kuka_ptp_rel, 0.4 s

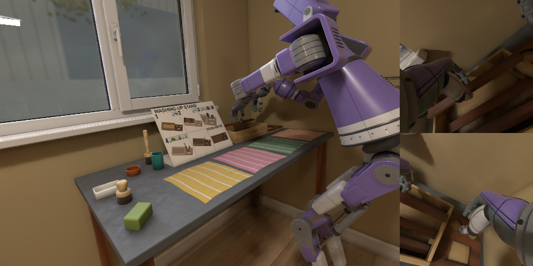R joints 59 36 -12 100 28 -89 24, 579 -314 163, -1 0 -100, 98 -18 -1, 28, tips 14 26 125, 21 68 125, 4 68 125, -13 69 122. L joints 98 -2 -85 65 35 -70 67, 608 -129 108, 3 0 -100, -99 12 -3, 19, tips 15 -29 124, 21 -63 125, 4 -63 125, -12 -63 122. Torso joints 421. Base. Camera -208 930 329, 74 -64 -21, -66 -74 -8

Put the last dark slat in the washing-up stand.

R: GRIP(27.8)
L: PTP_REL {A1 -0.46, A2 -0.23, A3 -0.20, A4 -0.81, A5 -0.60, A6 0.84, A7 0.05}
L: GRIP(4.1)
